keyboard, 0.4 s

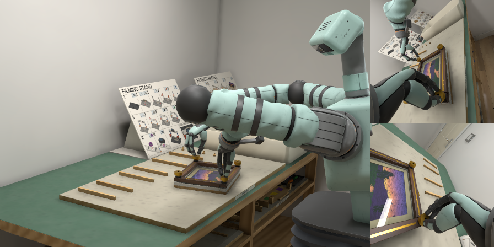R 57 476 1801, 1 100 1, -93 1 -38, 8, tips 12 29 104, 20 50 106, 5 49 105. L 141 477 1564, 0 100 -1, 30 -1 -95, 8, tips 13 -29 104, 20 -49 105, 5 -50 105. Base. Camera 560, 1 20 98, 100 -4 0

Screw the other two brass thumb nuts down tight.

R> q38 L> q38
